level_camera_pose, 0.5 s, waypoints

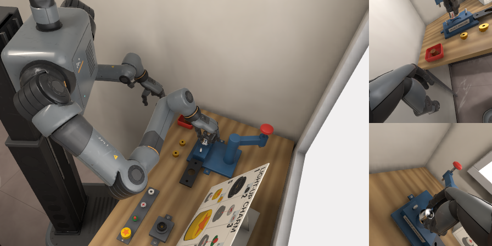R 137 842 755, 1 100 0, 99 -1 -15, 19, tips 16 30 123, 25 68 125, 6 63 123, -14 43 56. L -90 888 994, -10 99 -1, -99 -10 -7, 40, tips 17 -18 123, 26 -75 124, 6 -75 125, -13 -40 67. Base. Camera 932, 5 71 70, 100 -6 0
R534711439501600500599499485019t500500500i500500500m500500500r500500500 L478722499490599499401490493040t500500500i500500500m500500500r500500500 B500500500

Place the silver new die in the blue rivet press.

R534713439501600500599499485004t503515496i499489497m500496498 L478722499490599499401490493041r500500499
